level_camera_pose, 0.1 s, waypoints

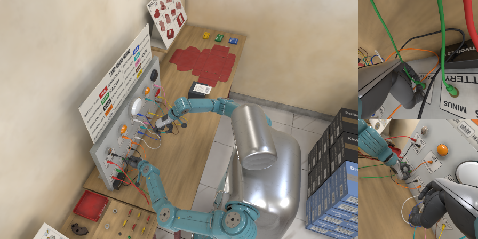R -82 1135 849, 0 100 0, -100 0 -9, 12, tips 18 28 107, 18 66 107, 6 43 74. L -294 1228 746, -93 0 36, -25 -71 -66, 1, tips 17 -35 106, 19 -56 108, 6 -45 63. Base. Camera 1329, 0 77 64, 100 0 0
R479784462500600500400500491012t500500500i500500500m500500500 L426807437407500536475429434001t500500500i500500500m500500500 B500500500

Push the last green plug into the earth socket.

R479784462499600500400499491013t499500499i500501500m500500499 L423807438407500536474429434000t503481489i503520486
